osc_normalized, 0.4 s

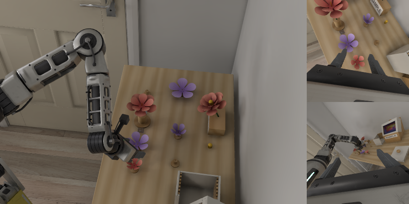R 310 -53 298, 21 97 -7, 88 -22 -43, 110. L 370 422 108, 10 60 -80, 99 -17 -1, 65. Base. Camera 834 -147 1221, -36 53 -77, 82 57 1

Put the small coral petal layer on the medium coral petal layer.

[0.000, 0.000, 0.000, 0.000, 0.000, 0.000, -1.00, 0.049, -0.112, -0.197, -0.002, -0.005, 0.003, -0.18, 0.000, 0.000, 0.000]
